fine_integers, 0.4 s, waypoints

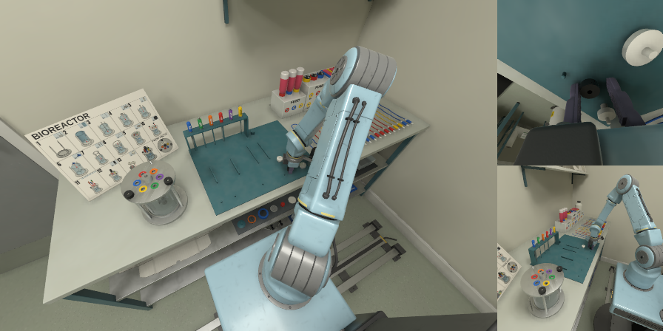R 400 -251 22, 0 0 -100, 87 -50 0, 36. Base. Camera 8 151 710, 56 -28 -78, -45 -90 0
40007,-25131,2198,27165,15725,31,3624,0,0,0

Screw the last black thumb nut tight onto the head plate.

39986,-25125,2207,27166,15724,28,24,2,10,0
